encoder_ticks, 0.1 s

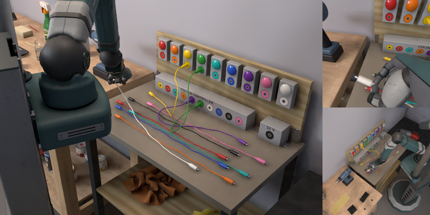R joints -58 50 120 -29 62, 312 467 971, -30 52 -80, 95 19 -23, 0, tips 17 37 106, 19 53 108, 6 45 63. Torso joints 824. Base. Camera -62 -852 1656, 35 79 -51, 91 -41 -1
1392,2615,3412,1720,2751,0,17,37,106,19,53,108,6,45,63,824,0,0,2048

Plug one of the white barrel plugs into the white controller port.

1443,2512,3466,1815,2843,0,18,45,102,20,46,104,6,45,63,824,0,0,2048
